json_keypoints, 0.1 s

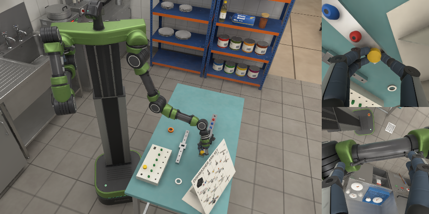R 254 -202 1658, 0 0 -100, 100 0 0, 126, tips 0 -75 146, 12 74 147, -12 74 147. L 408 638 947, -2 -1 -100, 98 21 -2, 19, tips 0 18 144, 12 -19 146, -12 -18 146. Base. Camera 1488 93 2451, -72 15 -68, 17 98 3
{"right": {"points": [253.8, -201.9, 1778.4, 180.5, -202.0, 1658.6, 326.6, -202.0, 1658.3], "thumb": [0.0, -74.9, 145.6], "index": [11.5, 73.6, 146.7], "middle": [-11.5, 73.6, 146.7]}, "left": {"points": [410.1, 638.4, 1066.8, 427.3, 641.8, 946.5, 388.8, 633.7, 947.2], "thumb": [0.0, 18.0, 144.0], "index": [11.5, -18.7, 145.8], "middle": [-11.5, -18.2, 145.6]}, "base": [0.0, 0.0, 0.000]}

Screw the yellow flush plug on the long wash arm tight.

{"right": {"points": [253.6, -201.3, 1778.5, 180.3, -201.6, 1658.7, 326.4, -201.6, 1658.4]}, "left": {"points": [409.0, 638.8, 1067.9, 419.6, 633.8, 947.8, 397.5, 644.3, 947.9], "thumb": [0.0, -1.5, 135.5], "index": [11.5, -3.1, 140.3], "middle": [-11.5, -2.6, 139.6]}, "base": [0.0, 0.3, 0.000]}
